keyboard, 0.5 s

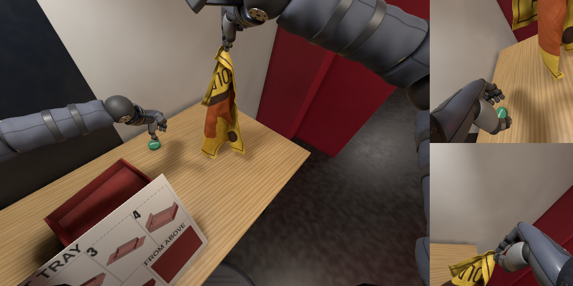R 30 162 494, -8 89 45, -14 -46 88, 0, tips 16 32 124, 18 47 124, 6 46 62, -10 43 55, -22 42 50. L -216 478 466, 0 100 0, -24 0 -97, 40, tips 15 -19 124, 21 -74 125, 4 -75 125, -12 -75 121, -27 -77 109. Base. Head 0 49. Camera 1440, 0 75 66, 100 0 0

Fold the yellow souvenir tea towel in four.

R> d7 r74 s7 i6 q1 j1 middle 0 0 1
